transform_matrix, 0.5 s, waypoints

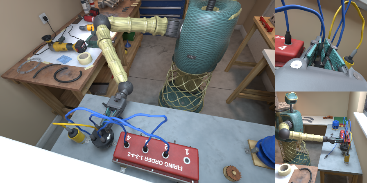R 932 -181 994, 98 20 1, 20 -98 0, 13. Base. Camera 1037 104 1536, -49 -37 -79, -52 85 -8
matrix: -0.013 0.204 0.979 0.932 -0.003 -0.979 0.204 -0.181 1.000 -0.001 0.014 0.994; gripper: 0.013
base: 0.000 0.000 0.000

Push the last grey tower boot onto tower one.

matrix: 0.011 0.205 0.979 0.933 -0.003 -0.979 0.205 -0.180 1.000 -0.005 -0.010 0.977; gripper: 0.000
